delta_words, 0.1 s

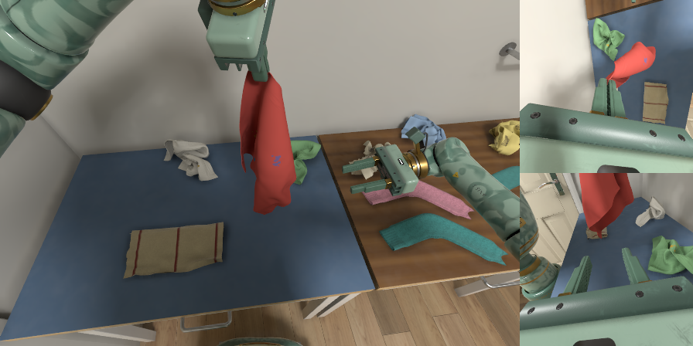R 216 450 334, -96 25 -10, -10 0 99, 50. L 1 179 329, 17 89 42, -19 44 -87, 2. Base. Head 0 52. Camera 1383, 0 79 62, 100 0 0

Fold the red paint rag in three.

R left 6 up 2 near 3 L left 1 away 3 cw 6 tipleft 3 open 2 B500500500 E500500
